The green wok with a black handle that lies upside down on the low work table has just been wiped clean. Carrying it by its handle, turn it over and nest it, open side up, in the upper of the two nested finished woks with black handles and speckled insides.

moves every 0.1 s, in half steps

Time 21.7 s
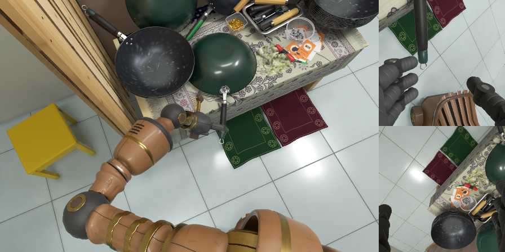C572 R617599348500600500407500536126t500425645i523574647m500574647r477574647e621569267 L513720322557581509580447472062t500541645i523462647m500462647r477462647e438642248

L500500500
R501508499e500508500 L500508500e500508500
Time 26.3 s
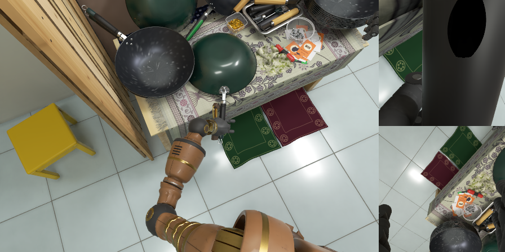C572 R617626347500600500407500536126t500425645i523574647m500574647r477574647e621596267 L532765338559576527581448472000t500486647i523511647m500478656r477511647e469706243

Lt500504488i500506379m500535368r500505376
Lt500504488i500468409m500519367r500465408
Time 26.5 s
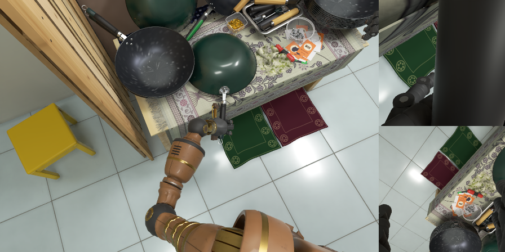C572 R617626348500600500407500536126t500425645i523574647m500574647r477574647e621596267 L532766338559576527580447472000t500501645i523540548m500493652r477541545e469706243

Lt500499488i500464460r500462460
Lt500495491i500470475m500506372r500468476
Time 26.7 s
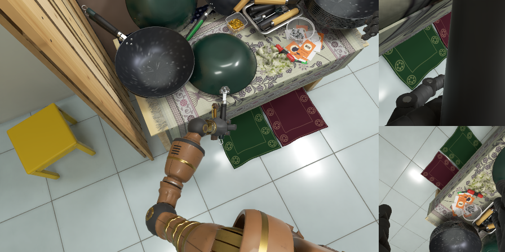C572 R617626348500600500407500536126t500425645i523574647m500574647r477574647e621596267 L532766338560576527580447472000t500511642i523538546m500502647r477540542e469706243

Lt500492492i500467475m500501374r500461478
Lt500487492i500463475m500497376r500456477
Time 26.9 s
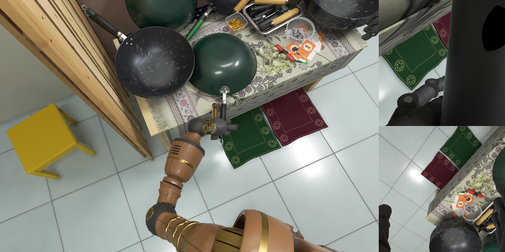C572 R617626348500600500407500536126t500425645i523574647m500574647r477574647e621596267 L532766339560575527580446472000t500515639i523538546m500506645r477540541e469706243

L500498503507500501500t500483491i500460475r500453479
L502496507513504501500t500477489i500457476m500493378r500450480
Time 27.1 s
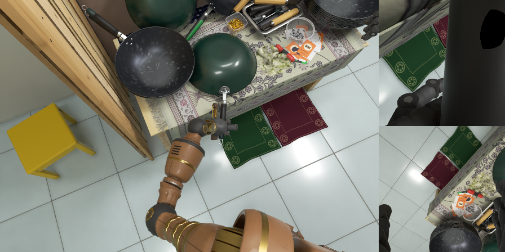C572 R617626348500600500407500536126t500425645i523574647m500574647r477574647e621596267 L532766339560575528580448470000t500516638i523538545m500507643r477539539e469706243

L502494507517506499500t500477491i500455476m500492379r500449480
L503492505521506497500t500475491i500454475r500448480
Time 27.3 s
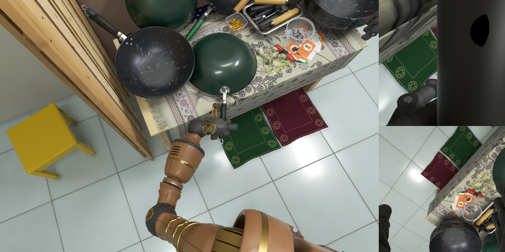C572 R617626348500600500407500536126t500425645i523574647m500574647r477574647e621596267 L532766340562573531578448465000t500515638i523538545m500507644r477539538e469706243

L507476490516510491500t500473489i500453474m500492379r500447481
L511452470512516481500t500474490r500447481
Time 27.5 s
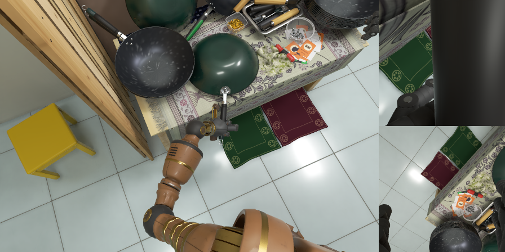C572 R617626348500600500407500536126t500425645i523574647m500574647r477574647e621596267 L533763338567568530574445461000t500515638i523538545m500507644r477539537e467705242

L513438458508520473500t500475491
L514432454508520470500t500476493i500453474
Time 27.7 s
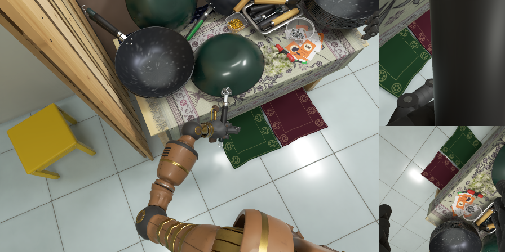C572 R617626348500600500407500536126t500425645i523574647m500574647r477574647e621596267 L535756333576560524564437456000t500515638i523538545m500507644r477539537e463702241

L513430453508520470500t500477492
L510430453507520468500t500478493
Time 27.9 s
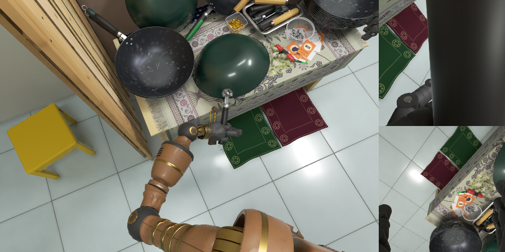C572 R617626348500600500407500536126t500425645i523574647m500574647r477574647e621596267 L536748327584551517553429454000t500515639i523538545m500506644r477539537e458698240

L506430452505518467500
L502428453505516467500t500478492m500492378
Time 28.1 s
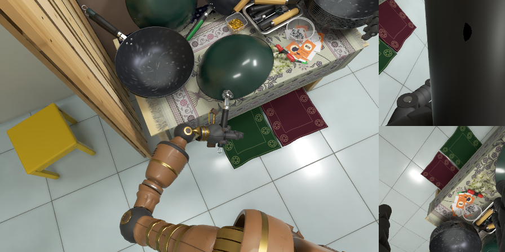C572 R617626348500600500407500536126t500425645i523574647m500574647r477574647e621596267 L537741322591540511540421453000t500515639i523538545m500506644r477540537e453694240

L497426455505516467500
L496426456505514467500
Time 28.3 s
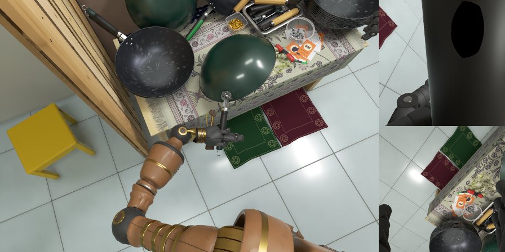C572 R617626348500600500407500536126t500425645i523574647m500574647r477574647e621596267 L537732317596528505527416453000t500515639i523538545m500506644r477540537e449689239

L495428458504514466500
L489428461504512466500
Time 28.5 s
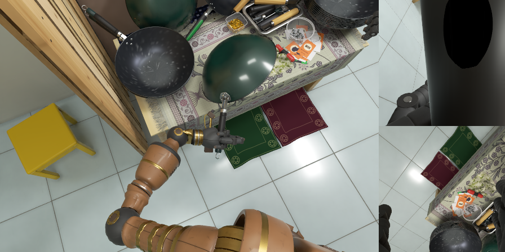C572 R617626348500600500407500536126t500425645i523574647m500574647r477574647e621596267 L536724312599515500514411455000t500515639i523538545m500506644r477540537e446685239

L487430467504510466500
L487430470502510464500
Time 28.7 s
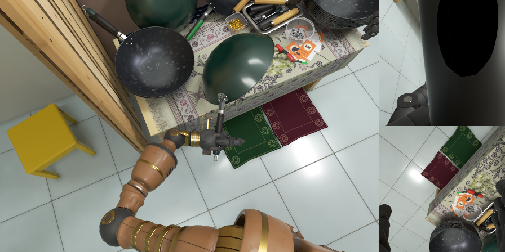C572 R617626348500600500407500536126t500425645i523574647m500574647r477574647e621596267 L534719309600505497504409458000t500515639i523538545m500506644r477540537e443682239

L484432473504510463500t500478493
L480434477505510464500t500478492
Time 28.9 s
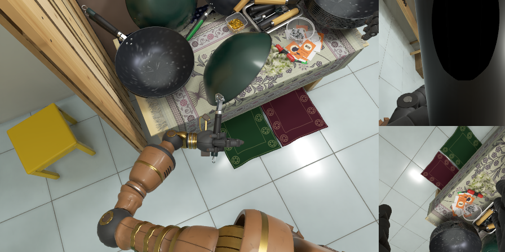C572 R617626348500600500407500536126t500425645i523574647m500574647r477574647e621596267 L532709306599487494486408462000t500515639i523538545m500506644r477540537e442680239

L478438483507508466500t500478493
L476442484507508466500t500478492
